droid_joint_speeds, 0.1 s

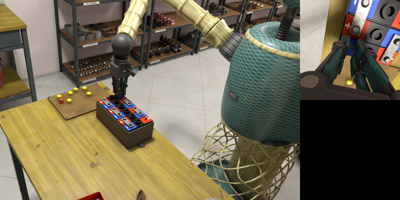R joints 129 47 47 116 -71 -69 128, 660 -230 122, 0 0 -100, 95 30 0, 14. Torso joints 547. Base. Camera 999 797 835, -36 -74 -57, -92 37 11

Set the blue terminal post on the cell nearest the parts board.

[-0.01, -0.01, 0.00, 0.00, 0.00, 0.01, 0.01, 0.78, -0.001, 0.000, 0.000, 0.00]
